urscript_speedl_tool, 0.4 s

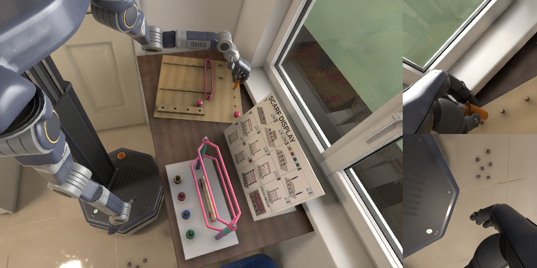R -311 1191 221, -76 58 29, 40 78 -48, 96, tips 15 -12 123, 21 106 124, 4 106 125, -13 107 122, -28 104 102. L 282 809 815, 0 100 0, -100 0 -4, 12, tips 15 -33 124, 21 -61 125, 4 -61 125, -13 -55 122, -28 -56 109. Base. Camera 1656, 10 85 52, 99 -12 0

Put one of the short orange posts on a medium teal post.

speedl(in_tool([0.000, 0.000, 0.000, 0.00, 0.00, 0.00]), a=5) # right
rq_move(0) # right
set_thumb([0.000, 0.000, 0.000]) # right
set_index([0.000, 0.000, 0.000]) # right
set_middle([0.000, 0.000, 0.000]) # right
set_ring([0.000, 0.000, 0.000]) # right
set_little([0.000, 0.000, 0.000]) # right
speedl(in_tool([0.223, 0.046, -0.090, 0.01, -0.01, 0.33]), a=5) # left
rq_move(255) # left
set_thumb([0.000, -0.011, -0.004]) # left
set_index([-0.002, 0.005, -0.001]) # left
set_middle([0.001, 0.006, -0.001]) # left
set_ring([0.000, 0.000, 0.000]) # left
set_little([0.000, 0.000, 0.000]) # left
set_base([0.000, 0.000, 0.000])
